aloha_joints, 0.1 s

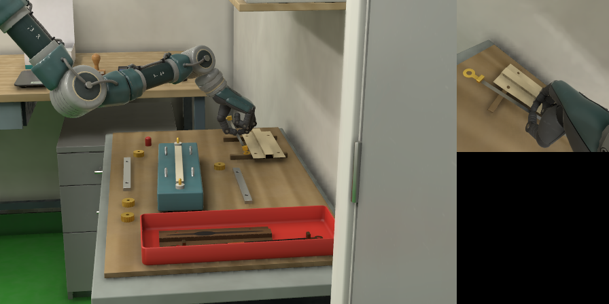R joints 35 7 -41 73 5 -67 38, 636 6 46, 0 0 -100, 100 2 0, 0, tips 18 38 106, 19 53 108, 7 44 65, -10 41 58, -21 41 53. Torso joints 792. Base. Camera 414 -1785 623, 10 94 -32, 99 -11 0
[0.608, 0.119, -0.713, 1.280, 0.079, -1.166, 0.668, 0.00, 0.018, 0.038, 0.106, 0.019, 0.053, 0.108, 0.007, 0.044, 0.065, -0.010, 0.041, 0.058, -0.021, 0.041, 0.053, 0.792, 0.000, 0.000, 0.000]

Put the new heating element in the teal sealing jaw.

[0.545, 0.202, -0.686, 1.428, 0.102, -1.218, 0.659, 0.00, 0.018, 0.041, 0.105, 0.020, 0.050, 0.105, 0.007, 0.045, 0.065, -0.010, 0.042, 0.058, -0.021, 0.040, 0.053, 0.792, 0.000, 0.000, 0.000]
